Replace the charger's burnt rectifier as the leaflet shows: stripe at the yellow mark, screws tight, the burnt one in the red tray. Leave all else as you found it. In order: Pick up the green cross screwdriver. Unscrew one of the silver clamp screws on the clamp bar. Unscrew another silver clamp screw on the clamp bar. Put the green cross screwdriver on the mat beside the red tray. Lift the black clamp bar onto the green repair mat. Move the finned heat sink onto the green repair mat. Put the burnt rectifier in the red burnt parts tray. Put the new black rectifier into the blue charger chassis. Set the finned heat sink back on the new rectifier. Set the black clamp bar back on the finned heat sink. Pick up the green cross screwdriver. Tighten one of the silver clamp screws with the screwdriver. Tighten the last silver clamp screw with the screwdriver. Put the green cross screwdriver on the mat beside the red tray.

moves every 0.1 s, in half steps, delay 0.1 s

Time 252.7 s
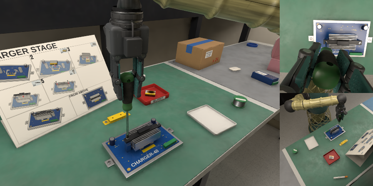C531 R496551344499600500599501515031e614514332

R504510500500608498500e506460474
R504510500500608498500e504460472
R502510498500608498500e502458468
R502510498500608498500e498458466
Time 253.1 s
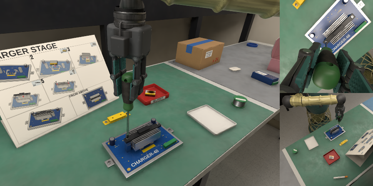C531 R497552344499600500584501446031e616507328

R502510496500610496500e496456464
R502510496498610498500e495454462
R500510496498612498500e493452457
R500510494498612498500e487452455
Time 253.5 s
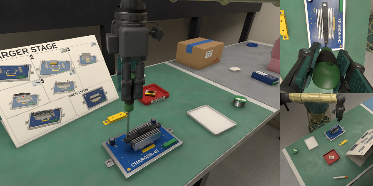C531 R498552343498600500508500400031e616495318

R498510494498614496500e481450451
R496510494498612496500e477452448
R496510496498612496500e473454446
R496510496498616498500e470454442
